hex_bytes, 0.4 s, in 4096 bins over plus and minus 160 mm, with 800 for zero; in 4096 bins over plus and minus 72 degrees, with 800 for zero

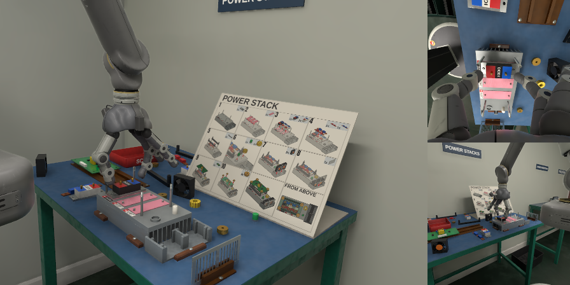R -200 287 810, 0 100 0, 71 0 70, 66, tips 0 -46 176, 30 125 157, 0 43 178, -30 125 157. Base. Camera 391, 1 24 97, 100 -6 0

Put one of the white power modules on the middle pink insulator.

89B7E36568027FC6718CB8008008008008008008008147FF800800800800800800
